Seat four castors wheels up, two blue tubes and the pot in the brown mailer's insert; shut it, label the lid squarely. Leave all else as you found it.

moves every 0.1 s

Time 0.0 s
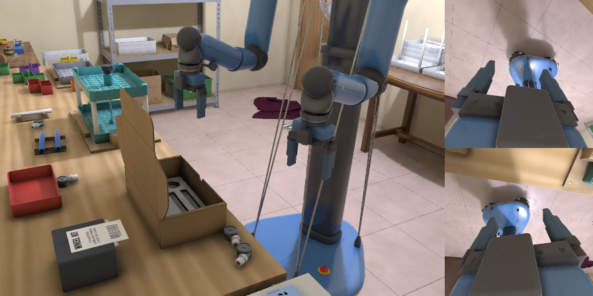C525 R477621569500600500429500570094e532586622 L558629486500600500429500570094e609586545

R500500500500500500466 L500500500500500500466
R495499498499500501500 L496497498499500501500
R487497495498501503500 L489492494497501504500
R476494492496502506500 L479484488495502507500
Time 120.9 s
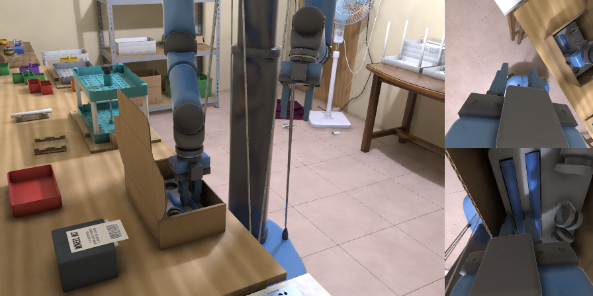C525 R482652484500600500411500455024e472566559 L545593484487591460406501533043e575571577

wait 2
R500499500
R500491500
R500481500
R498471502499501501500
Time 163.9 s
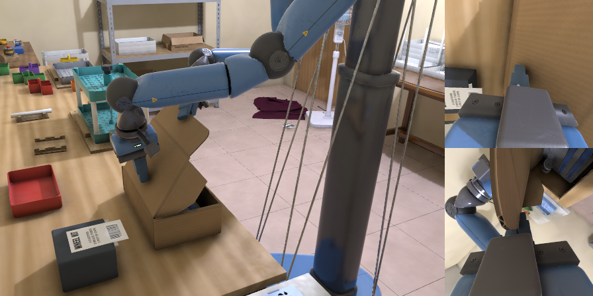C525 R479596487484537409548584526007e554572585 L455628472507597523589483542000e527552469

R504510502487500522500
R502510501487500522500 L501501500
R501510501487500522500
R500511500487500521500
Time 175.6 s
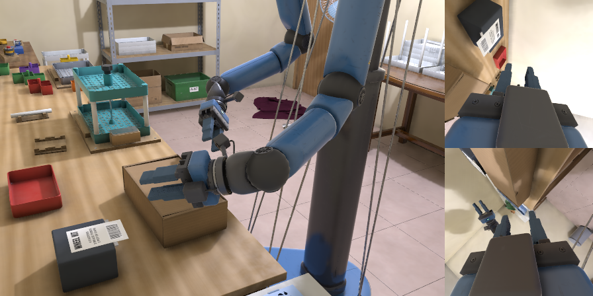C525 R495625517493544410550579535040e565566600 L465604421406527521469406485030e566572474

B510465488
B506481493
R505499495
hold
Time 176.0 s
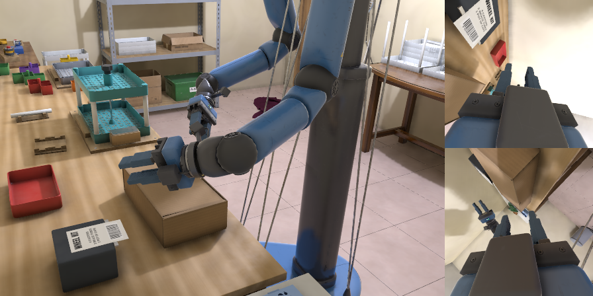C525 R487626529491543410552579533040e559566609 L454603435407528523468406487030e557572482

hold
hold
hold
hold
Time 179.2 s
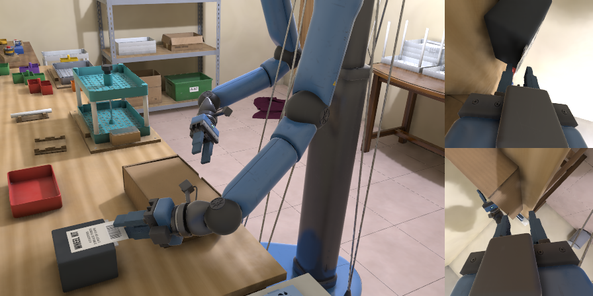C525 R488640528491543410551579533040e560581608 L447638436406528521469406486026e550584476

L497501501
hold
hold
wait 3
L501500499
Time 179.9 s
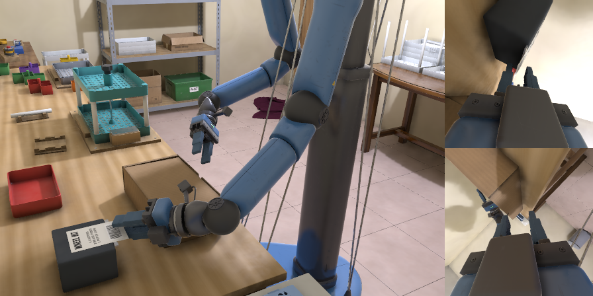C525 R488640528491543410551579533040e560581608 L446638436406528521469406486026e550584476

hold
hold
L500499500500500500497
L500499500500500500497
hold
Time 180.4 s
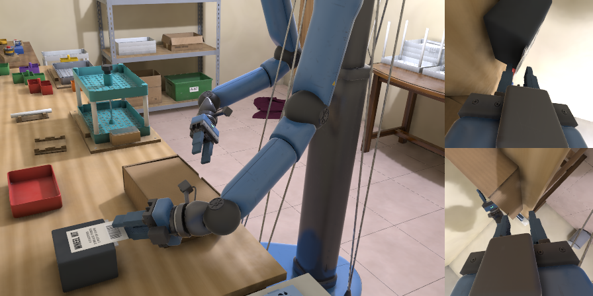C525 R488640528491543410551579533040e560581608 L447638436406528521469406486026e550584476

hold
L500500500500500500497
hold
L500500500500500500497
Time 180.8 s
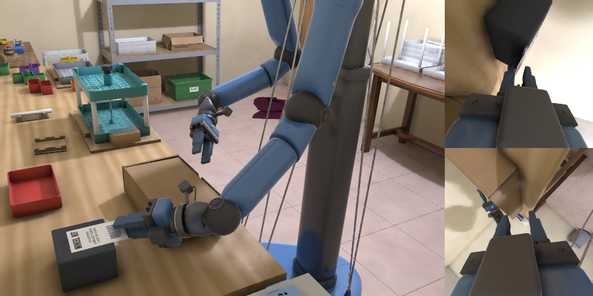C525 R488640528491543410551579533040e560581608 L447638436406528521469406486020e550584475

hold
L500500500500500500497
hold
L500500500500500500497
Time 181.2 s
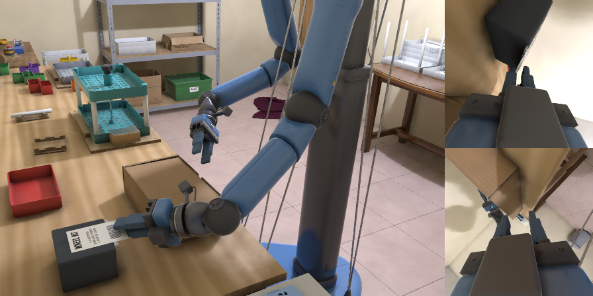C525 R488640528491543410551579533040e560581608 L447638436406528521469406486014e550584475

hold
L500499500500500500497
hold
L500500501500500500497
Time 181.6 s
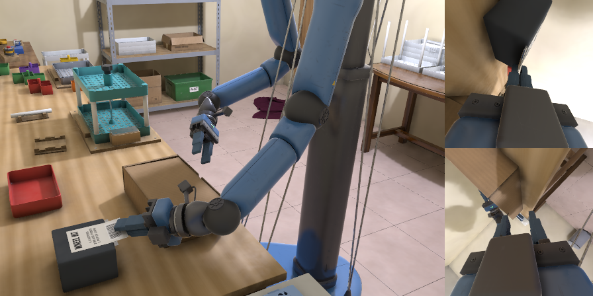C525 R488640528491543410551579533040e560581608 L446638436406528521469406486006e550584475

hold
hold
L504503501
L507498500
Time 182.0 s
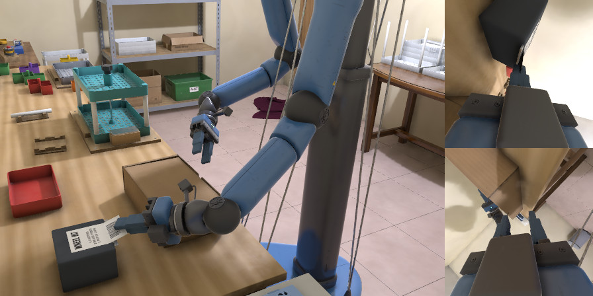C525 R488641528491543410551579533040e560581608 L446637436406526521471405486000e550584476

L511493500
L514488499
L511480499
L508474499
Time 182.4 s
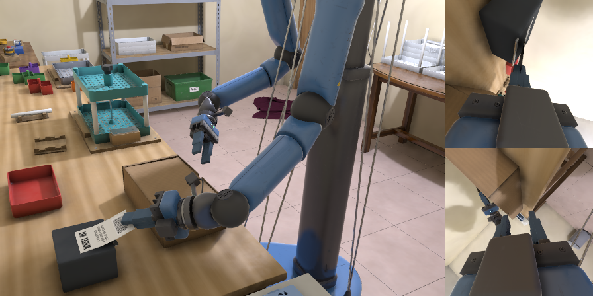C525 R488640528491543410551579533040e560581608 L450633435406528521469406486000e555586479

L507471498
L506468498
L506470499
L505475499
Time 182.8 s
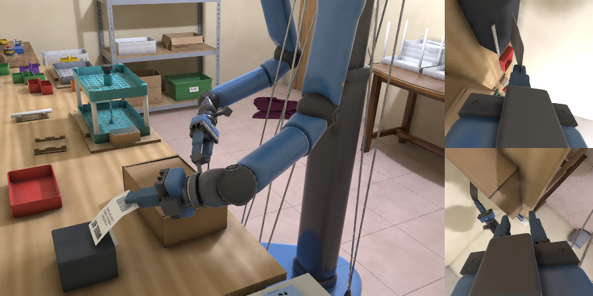C525 R488641528491543410551579533040e560581608 L454618435406528521469406486000e559587484

L503484500
hold
L500499500
hold
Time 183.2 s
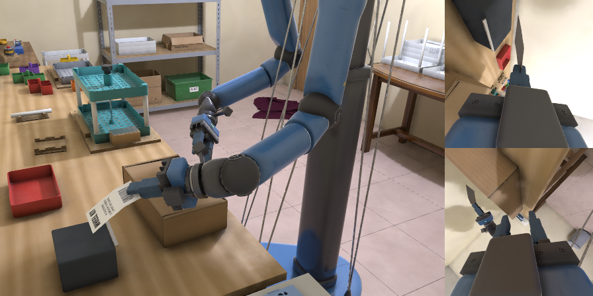C525 R488640528491543410551579533040e560581608 L455614435406528521469406486000e559587484

R500500500500500500460
R500498499499498503500 L499500505
R499496498498494507500 L498500513500499499500
R498491495496488512500 L498500526499498497500
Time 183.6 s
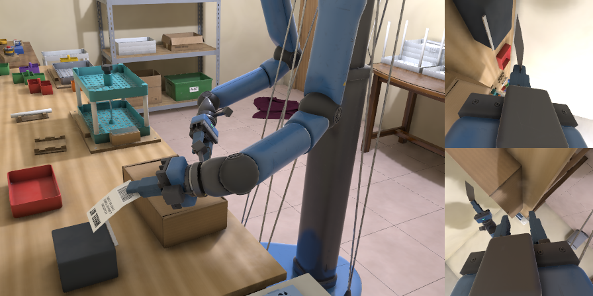C525 R487640527493542409546582534040e559582607 L454614437406528520468406485000e560587486

R496486492494482517500 L499500538498497496500
R493483490494478520500 L499500545498497497500
R490480488494475520500 L499500548498496499500
R485478486495473518500 L501500549498496500500
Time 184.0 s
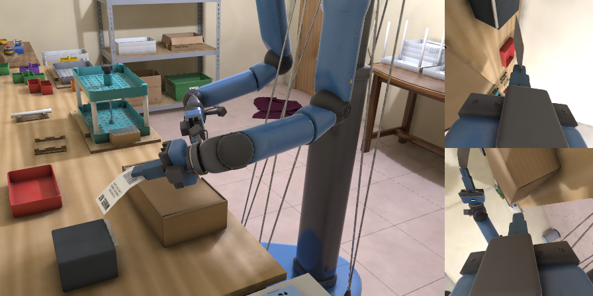C525 R485632523512534407509593535000e549585602 L454614456407533514465407486000e571588497

R480478484497471517500 L504500550498498502500
R476479482499472518500 L512498547499499504500
R473482480499474520500 L522497543501500504500
R475485479496478524500 L530498537502501503500
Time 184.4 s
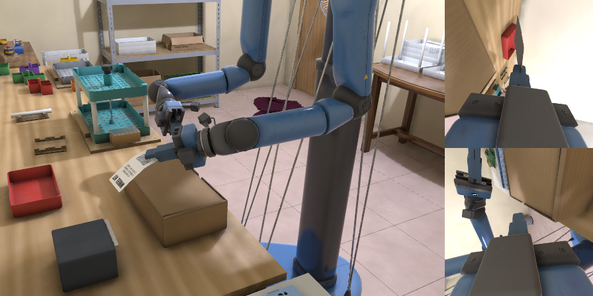C525 R476625516537537415474592529000e525588594 L457614474405530511468406487000e587586504

R478487480492482527500 L534502532503502502500
R482489482491484528500 L529504524503502502500
R484489483492484528500 L521504516502501501500
R485488484496483528500 L511504509
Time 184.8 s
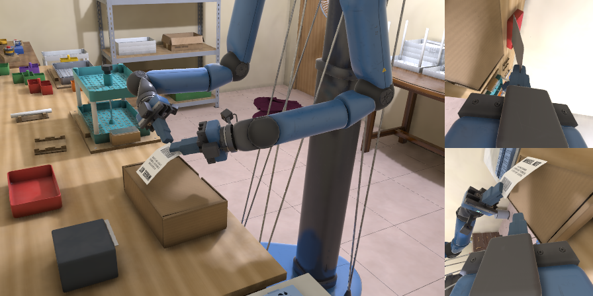C525 R466618507543546423430571503000e512586587 L472615487405527514471406484000e600581507

R485487485501482527500 L503502503
R486487484506481525500
R486488484512481524500
R486491483517482523500
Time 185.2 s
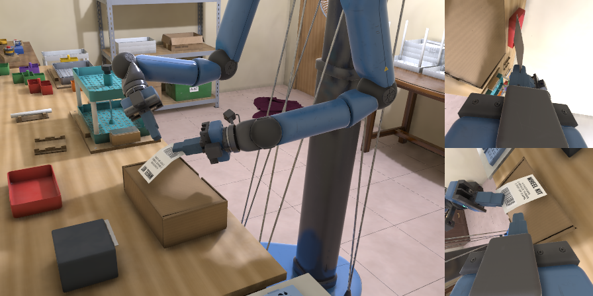C525 R459613500541569440410540484000e502583578 L472616488405527514471406484000e601581507

R487493481519484522500
R490498479521485522500
R494504478521486522500
R498508478520485522500
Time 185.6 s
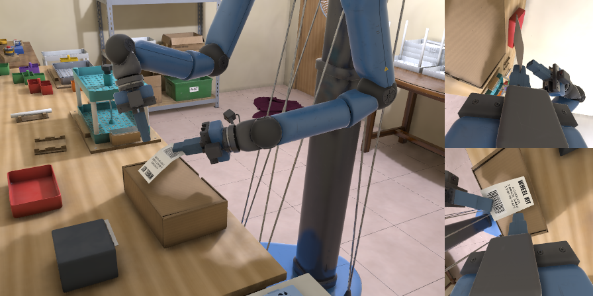C525 R455612491524594474406516470000e495575562 L472616488405527514471406484000e601581507

R501510479518485521500
R503508483514487517500
R503505489510490511500
R502503494505494506500
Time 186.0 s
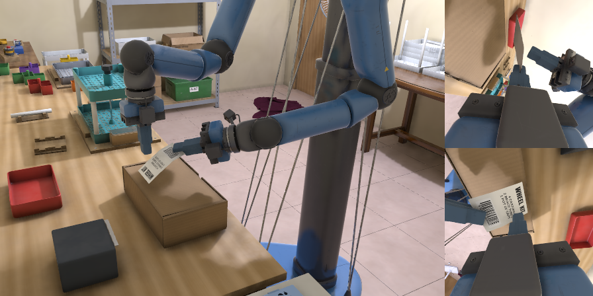C525 R456616484504600497411502455000e498570550 L472616488405527515471406484000e601581507

hold
R500500501500500501500
hold
hold
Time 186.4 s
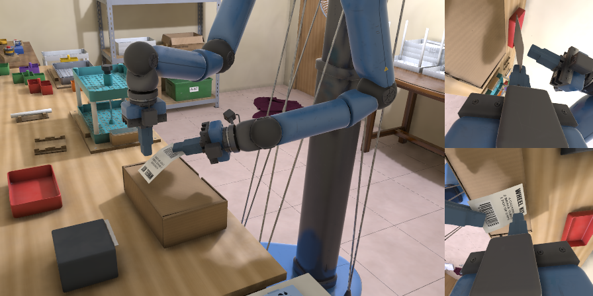C525 R456616483500600500412500452000e499570549 L472616488405527515470406484000e601581507

L501504499501500500500
L501512498
R501505499 L502517499
R503513498 L504517500
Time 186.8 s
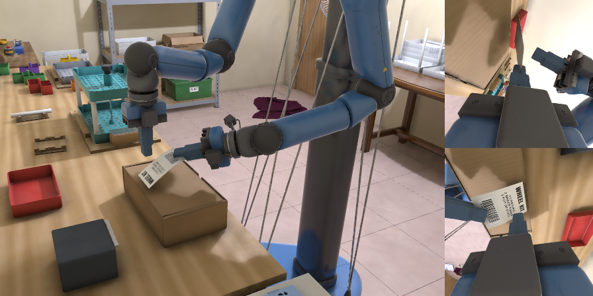C525 R456616483500600500412500452000e499570549 L473619488405527515471406483000e600581508

R506519497 L506515502
R507522496 L508514504
R507523496 L509514505
R507524496 L509513505
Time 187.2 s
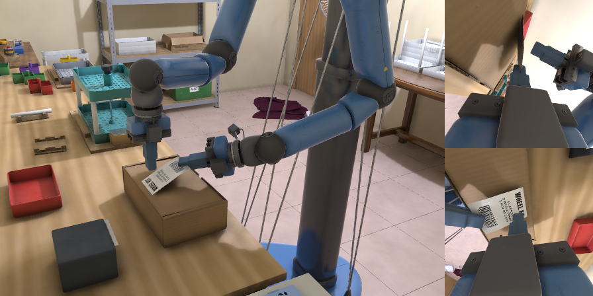C525 R459626481500600500412500452000e500571549 L476627489405527515471406483000e601581508

R506522496 L509512505
R505518497 L508511504
R503513498 L505508503
R501510499
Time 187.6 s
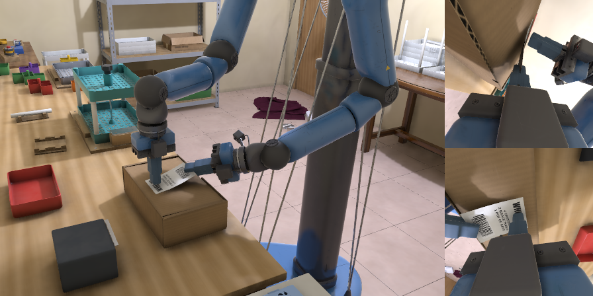C525 R461635480500600500412500452000e501571549 L479631491405527515471406483000e602580508

R500508500
R500507500 L500500500
R500505500
hold
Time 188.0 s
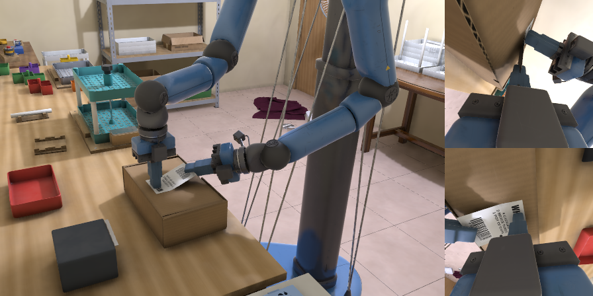C525 R461637480500600500412500452000e501570548 L479632491405527515471406483000e602580508

hold
L500500500500500499512
R500505501
hold
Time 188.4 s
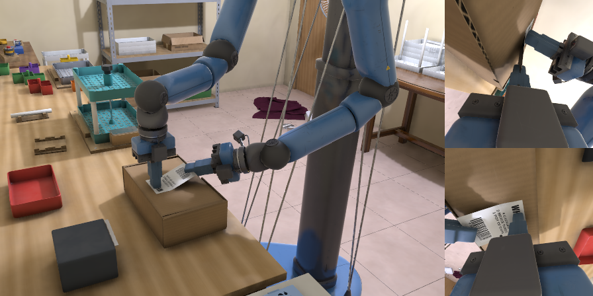C525 R461637480500600500412500452000e501570548 L479632491405528515470406483000e602580508

hold
hold
hold
L502500501
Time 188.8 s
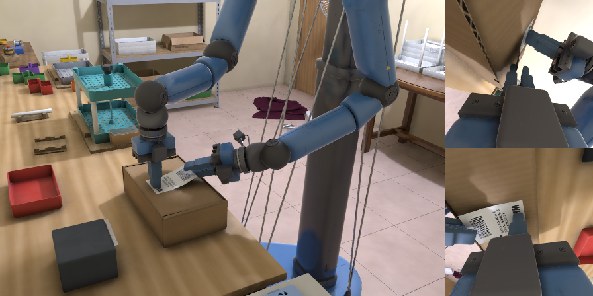C525 R461637480500600500412500452000e501570548 L479632491405528515470406483013e602580508

L507499504
L514499508
L521499511
L523500513
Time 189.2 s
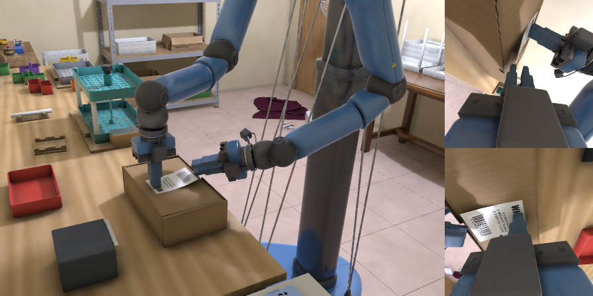C525 R461637480500600500412500452000e501570548 L485631494405528515470406483013e608578509

L522504514
L519510512
L510520507
L501527503
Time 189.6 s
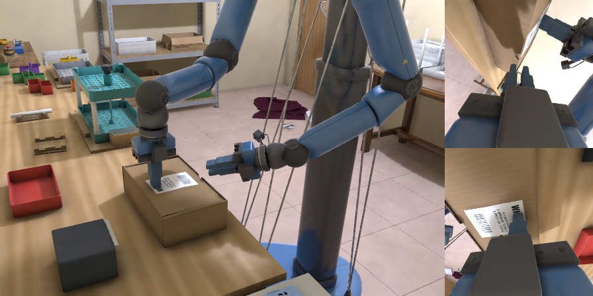C525 R461637480499600500412499452000e501570548 L493636499405528515470406483013e614575505

L496525501
R500504502 L494519500
R499503507 L492510497
R500503514 L492504495
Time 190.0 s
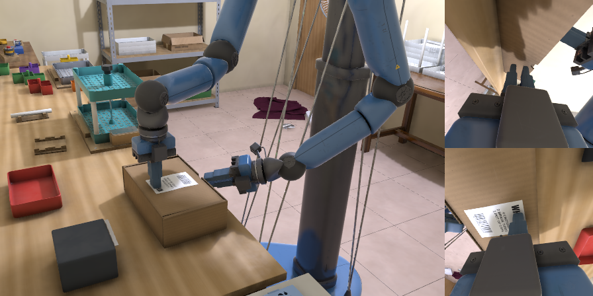C525 R461637480500600499412499452000e501571549 L491644499405528515470406483013e608578503

R505503517 L495501497
R513503517 L498500500500500500500
R519503516
R522502515
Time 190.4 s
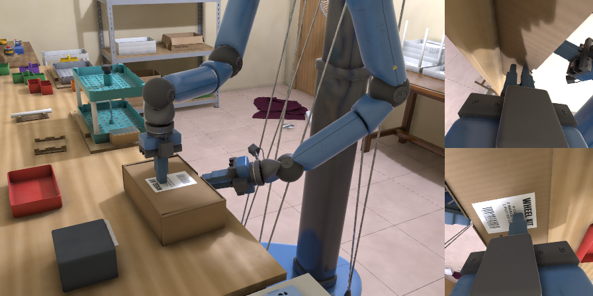C525 R465637487499600499412499452000e506576556 L490644499405528515470406483013e607579504

R522502513
R521502512
R521500511
R517497508
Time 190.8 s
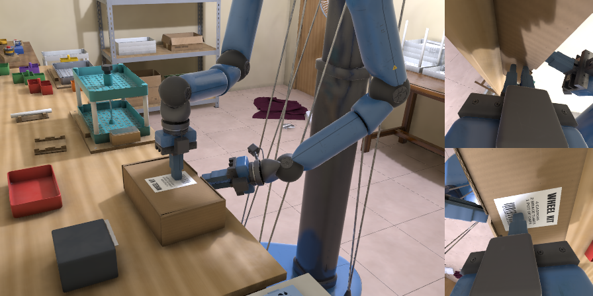C525 R474637492499600500413499452000e511581563 L490644498405528515470406483013e607579504

R505491498
R494488488
R483492478
R477498472
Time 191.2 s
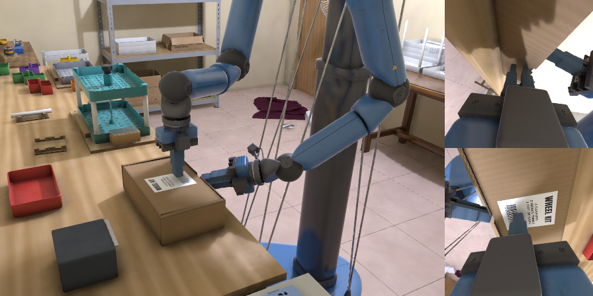C525 R473634487500600500412500452000e509578558 L490644499405528515470406483013e607579504

R476499471
R479500476
R486504484
R494508493
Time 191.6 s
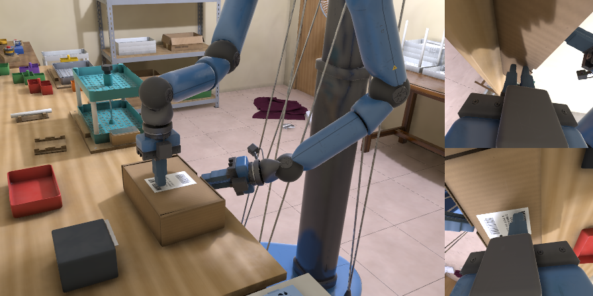C525 R464635477500600500412500452000e502570547 L490644498405528515470406483013e607579504

R501508499
R507506502
R514504507
R520503511
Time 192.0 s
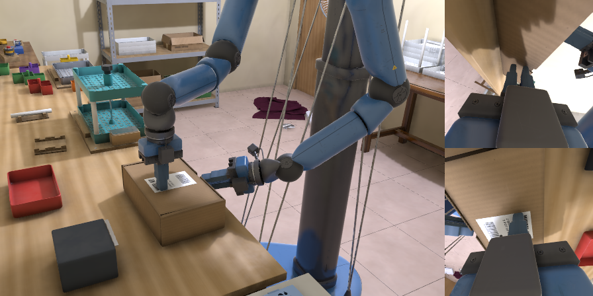C525 R466637478500600500412499452000e504571548 L490644498405528515470406483013e607579504

R522503513
R523502513
R523502513
R521501512
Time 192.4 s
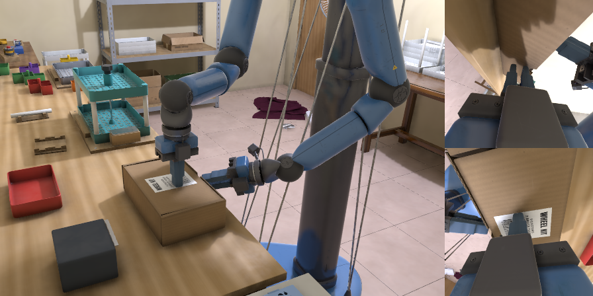C525 R475637483499600499412499452000e510577556 L490644499405528515470406483013e607579504

R517496510
R512490507
R506486503
R502487502
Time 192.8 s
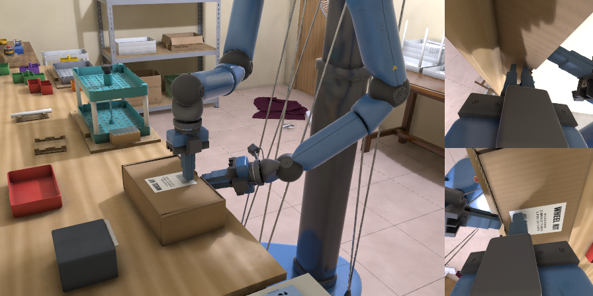C525 R481634486500600500412500452000e513579559 L490644498405528515470406483013e607579504

R501491500
R500497500
hold
hold
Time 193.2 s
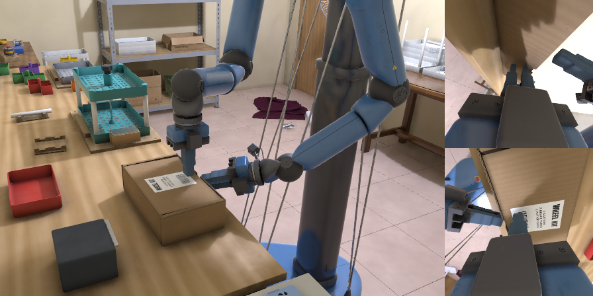C525 R481632486500600500412500452000e513579559 L490644498405528515470406483013e607579504

R500492500499500502540 L506497503500500500538
R499484500498500504540 L512492507
R498478504497500506540 L515482508
R496475509496500508540 L512472506
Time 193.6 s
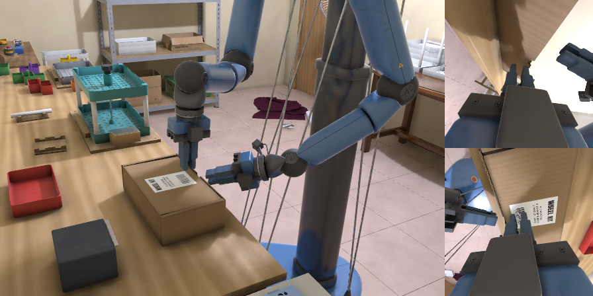C525 R480626486494600497413494452018e514580561 L494640501405528515470406483013e613576502

R492474520495500509532 L508474504
R489475530495500510500 L504481503
R488478533495500510500 L501490501
R489481531495500509500
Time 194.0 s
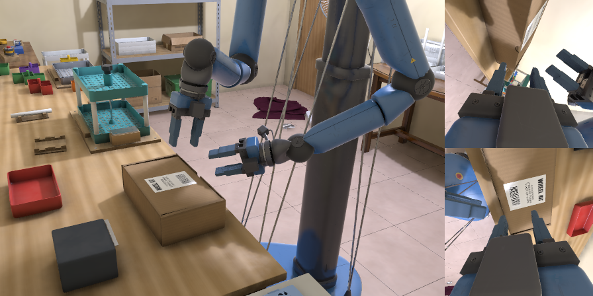C525 R477615498480597489415477453050e518585573 L496632502405528515470406483051e619572500

R492485523497500507500 L500499500
R495490514498500504500
R497495506499500502500
R499499502
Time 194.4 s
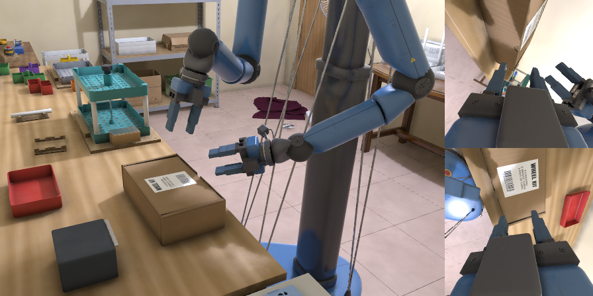C525 R474610505473595485417469454050e521587580 L496632502405528515470406483051e619572500

hold
hold
hold
L500500500
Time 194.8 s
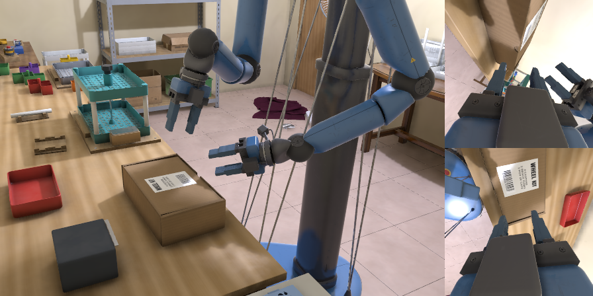C525 R474610505473595485417469454050e521587580 L496632502405528515470406483051e619572500

hold
hold
hold
hold
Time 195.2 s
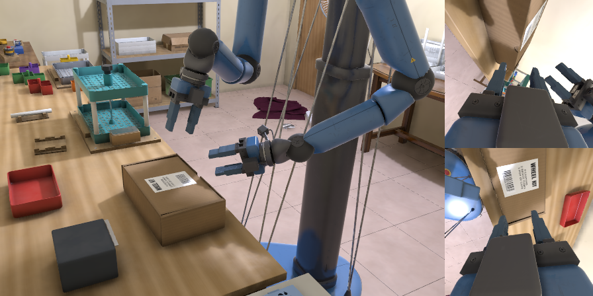C525 R474610505473595485417469454050e521587580 L496632502405528515470406483051e619572500

done
